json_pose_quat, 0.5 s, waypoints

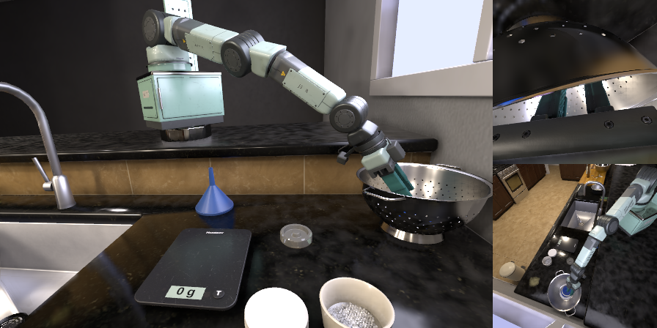R 701 232 80, 48 32 -82, -28 94 20, 26. Camera 909 -370 315, -78 56 -27, 60 80 -6
{"arm": {"position": [0.701, 0.232, 0.080], "rotation": [0.270, -0.109, 0.947, 0.136], "gripper": 0.026}}

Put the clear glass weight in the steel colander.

{"arm": {"position": [0.697, 0.224, 0.121], "rotation": [0.265, -0.107, 0.950, 0.127]}}
